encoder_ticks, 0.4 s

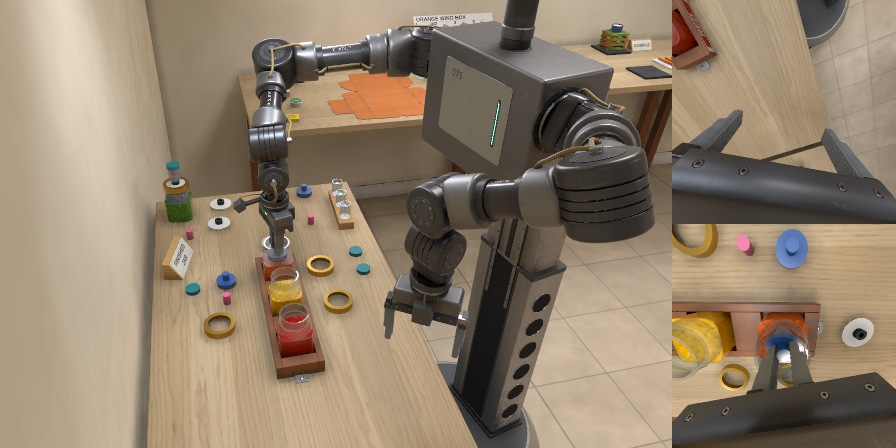R joints 87 26 -115 97 -64 -6 -21, 507 -211 969, 0 0 -100, 2 -100 0, 17. L joints 112 44 -127 125 -63 1 -151, 429 311 1093, 0 0 -100, -68 73 0, 110. Torso joints 904. Base. Camera 889 883 1832, -37 -74 -57, -90 44 1
3040,2348,738,3149,1322,1983,1807,17,3326,2545,598,3469,1327,2061,333,110,904,0,0,2048

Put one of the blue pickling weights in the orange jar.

3040,2347,738,3148,1321,1983,1807,32,3326,2545,598,3469,1327,2061,333,110,904,0,0,2048
